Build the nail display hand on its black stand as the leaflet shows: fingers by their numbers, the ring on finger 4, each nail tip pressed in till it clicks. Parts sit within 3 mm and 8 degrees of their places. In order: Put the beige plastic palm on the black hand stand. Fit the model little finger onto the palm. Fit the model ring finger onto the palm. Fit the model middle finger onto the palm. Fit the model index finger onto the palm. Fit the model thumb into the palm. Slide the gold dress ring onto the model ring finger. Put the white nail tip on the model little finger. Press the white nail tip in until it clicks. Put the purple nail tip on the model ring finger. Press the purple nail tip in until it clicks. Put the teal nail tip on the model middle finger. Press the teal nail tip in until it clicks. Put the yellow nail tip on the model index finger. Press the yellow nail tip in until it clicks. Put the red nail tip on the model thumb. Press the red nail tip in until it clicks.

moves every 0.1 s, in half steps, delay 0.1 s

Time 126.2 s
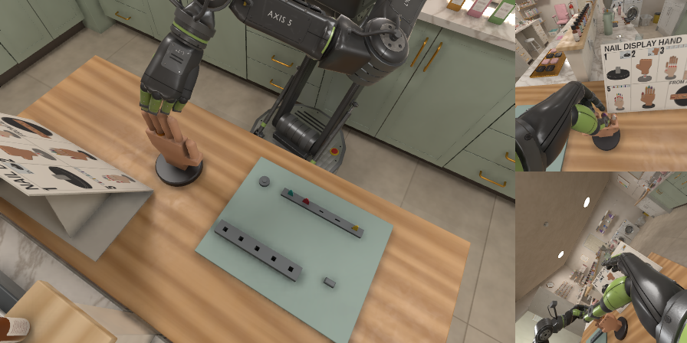C561 R412574434545483412411494456096t515488623i521606624m504606625r487607622l472604602e457639518 L450603347454588514525498597004t515467624i515439625m507456574r490460565l479461559e552587359

hold
Lt500496500i501505500
Lt500496500i500505500
Lt500496500i500505500
Lt500496500
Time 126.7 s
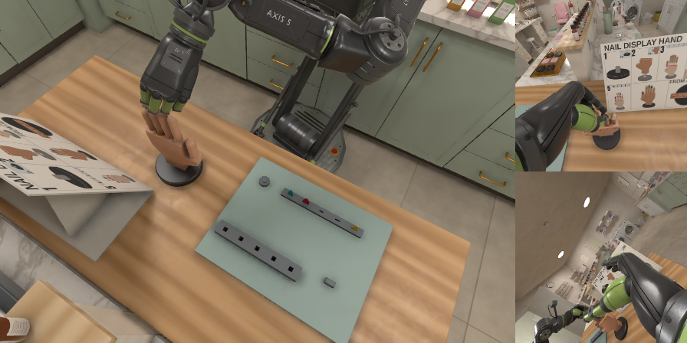C561 R412574434545483412411494456096t515488623i521606624m504606625r487607622l472604602e457639518 L450603347455588514525497597000t515462624i516445626m507456574r490460565l479461559e552587359

Lt500494498i501507497
Lt502483493i504518492m500500498r500499498l500500498
Lt504472486i506528485m500500497r500500497
Lt504471485i506529484m500500497l501500497
Lt504471485i506529484m500500497r500500497
